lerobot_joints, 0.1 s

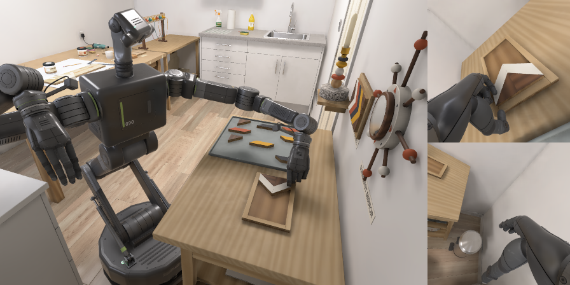R joints 126 88 -73 132 -84 97 -136, 333 -340 258, 0 0 -100, 100 0 0, 96, tips 15 -12 123, 21 106 124, 4 106 125, -13 107 122, -28 104 102. L joints 84 42 -73 53 110 -70 -61, 629 298 18, 0 -1 -100, -43 90 -1, 22, tips 17 -21 107, 17 -72 107, 6 -43 74, -10 -40 66, -22 -39 59. Torso joints 213. Base. Camera 964 -464 663, -59 61 -53, 71 71 2
{"right_j1.pos": 125.8, "right_j2.pos": 88.3, "right_j3.pos": -73.1, "right_j4.pos": 132.3, "right_j5.pos": -84.3, "right_j6.pos": 96.7, "right_j7.pos": -135.8, "right_grip.pos": 100, "right_thumb_x.pos": 15.0, "right_thumb_y.pos": -12.0, "right_thumb_z.pos": 123.1, "right_index_x.pos": 21.1, "right_index_y.pos": 105.6, "right_index_z.pos": 124.2, "right_middle_x.pos": 4.0, "right_middle_y.pos": 106.3, "right_middle_z.pos": 125.3, "right_ring_x.pos": -12.5, "right_ring_y.pos": 106.7, "right_ring_z.pos": 121.6, "right_little_x.pos": -28.1, "right_little_y.pos": 104.4, "right_little_z.pos": 102.2, "left_j1.pos": 83.9, "left_j2.pos": 42.3, "left_j3.pos": -73.3, "left_j4.pos": 52.9, "left_j5.pos": 109.6, "left_j6.pos": -70.0, "left_j7.pos": -60.6, "left_grip.pos": 22, "left_thumb_x.pos": 16.6, "left_thumb_y.pos": -21.3, "left_thumb_z.pos": 106.5, "left_index_x.pos": 16.7, "left_index_y.pos": -72.2, "left_index_z.pos": 106.9, "left_middle_x.pos": 6.3, "left_middle_y.pos": -43.5, "left_middle_z.pos": 74.1, "left_ring_x.pos": -9.8, "left_ring_y.pos": -40.4, "left_ring_z.pos": 65.8, "left_little_x.pos": -21.5, "left_little_y.pos": -39.3, "left_little_z.pos": 59.0, "t1.pos": 213.0, "forward.pos": 0.0, "left.pos": 0.0, "turn_left.pos": 0.0}

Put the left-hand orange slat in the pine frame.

{"right_j1.pos": 125.8, "right_j2.pos": 88.3, "right_j3.pos": -73.1, "right_j4.pos": 132.3, "right_j5.pos": -84.2, "right_j6.pos": 96.7, "right_j7.pos": -135.8, "right_grip.pos": 100, "right_thumb_x.pos": 14.9, "right_thumb_y.pos": -12.0, "right_thumb_z.pos": 123.1, "right_index_x.pos": 21.1, "right_index_y.pos": 105.6, "right_index_z.pos": 124.3, "right_middle_x.pos": 3.9, "right_middle_y.pos": 106.3, "right_middle_z.pos": 125.3, "right_ring_x.pos": -12.6, "right_ring_y.pos": 106.7, "right_ring_z.pos": 121.6, "right_little_x.pos": -28.2, "right_little_y.pos": 104.3, "right_little_z.pos": 102.2, "left_j1.pos": 84.3, "left_j2.pos": 42.3, "left_j3.pos": -73.2, "left_j4.pos": 53.0, "left_j5.pos": 109.5, "left_j6.pos": -70.5, "left_j7.pos": -60.3, "left_grip.pos": 23, "left_thumb_x.pos": 16.3, "left_thumb_y.pos": -21.0, "left_thumb_z.pos": 106.5, "left_index_x.pos": 16.5, "left_index_y.pos": -72.6, "left_index_z.pos": 107.8, "left_middle_x.pos": 6.3, "left_middle_y.pos": -43.8, "left_middle_z.pos": 73.4, "left_ring_x.pos": -9.8, "left_ring_y.pos": -40.4, "left_ring_z.pos": 66.0, "left_little_x.pos": -21.3, "left_little_y.pos": -39.3, "left_little_z.pos": 59.1, "t1.pos": 212.9, "forward.pos": -0.1, "left.pos": -0.2, "turn_left.pos": 0.0}
